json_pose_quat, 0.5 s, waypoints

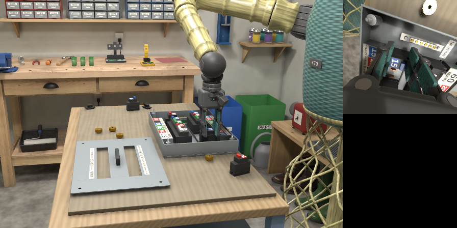R 538 -89 81, -1 -1 -100, 99 -12 -1, 33. Base. Camera 1054 1019 528, -30 -90 -31, -95 31 2
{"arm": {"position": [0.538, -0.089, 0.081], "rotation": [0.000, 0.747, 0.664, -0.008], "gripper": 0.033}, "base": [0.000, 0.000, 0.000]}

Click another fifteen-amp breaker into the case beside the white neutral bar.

{"arm": {"position": [0.539, -0.089, 0.082], "rotation": [-0.007, 0.746, 0.666, -0.007], "gripper": 0.048}, "base": [0.000, 0.000, -0.001]}
